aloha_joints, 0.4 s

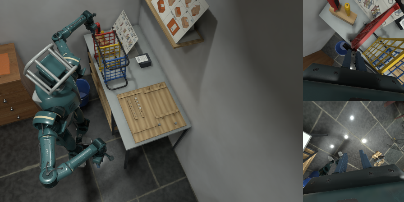R joints 116 70 -118 125 -95 94 -118, 367 -346 365, 3 -26 -96, -16 -95 26, 36. L joints 105 131 -88 77 76 -90 6, 35 764 357, 9 17 -98, 88 -47 0, 15. Torso joints 503. Base. Camera 537 -702 1854, 6 51 -86, 98 13 14
[1.840, 2.295, -1.534, 1.347, 1.320, -1.573, 0.101, 0.13, 2.032, 1.218, -2.063, 2.181, -1.661, 1.634, -2.065, 0.33, 0.503, 0.000, 0.000, 0.000]

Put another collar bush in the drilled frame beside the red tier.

[1.836, 2.291, -1.531, 1.340, 1.324, -1.577, 0.098, 0.00, 2.033, 1.217, -2.063, 2.181, -1.660, 1.635, -2.064, 0.33, 0.502, 0.000, 0.000, 0.000]
